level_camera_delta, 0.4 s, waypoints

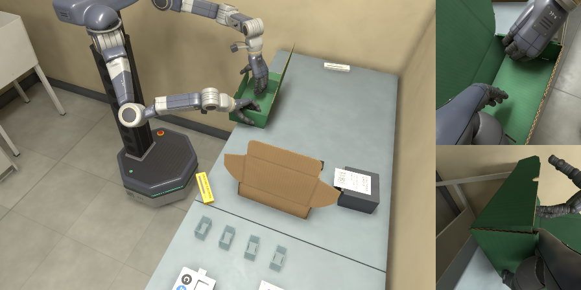R 143 876 919, 63 72 -28, 44 -3 90, 6, tips 12 38 122, 21 59 123, 4 59 124, -13 60 121, -28 60 109. L 139 816 1103, -23 92 30, -54 -38 75, 96, tips 15 12 123, 21 -105 124, 4 -106 125, -13 -106 121, -28 -104 102. Base. Camera 1783, 0 74 67, 100 0 0

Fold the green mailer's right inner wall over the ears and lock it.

R502514498499499497494t505510497i500500500m500497499r500499500l501499500 L485504496510458510500t500500500i500500500m500500500r500500500l500500501 B500500500
